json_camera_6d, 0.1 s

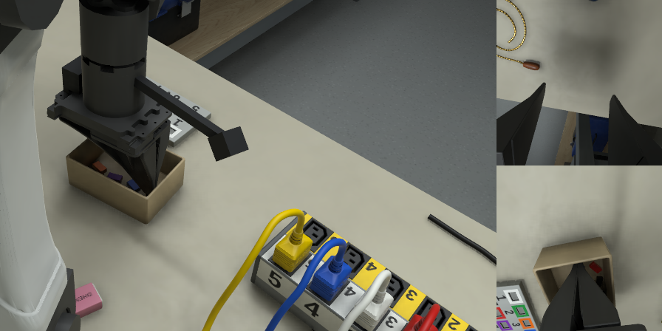R -101 21 609, -15 73 66, -45 55 -71, 0. L -433 -351 785, -15 71 69, -82 -48 31, 75. Camera 1236, 13 -70 -70
{"right": {"position": [-0.101, 0.021, 0.609], "rotation": [0.882, 0.403, -0.244, -0.446, 0.548, -0.707], "gripper": 0.000}, "left": {"position": [-0.433, -0.351, 0.785], "rotation": [-0.554, 0.515, -0.654, -0.818, -0.481, 0.315], "gripper": 0.075}}

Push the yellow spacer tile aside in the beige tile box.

{"right": {"position": [-0.097, 0.016, 0.614], "rotation": [0.879, 0.412, -0.241, -0.454, 0.564, -0.690], "gripper": 0.000}, "left": {"position": [-0.433, -0.351, 0.785], "rotation": [-0.554, 0.515, -0.654, -0.818, -0.481, 0.315], "gripper": 0.075}}
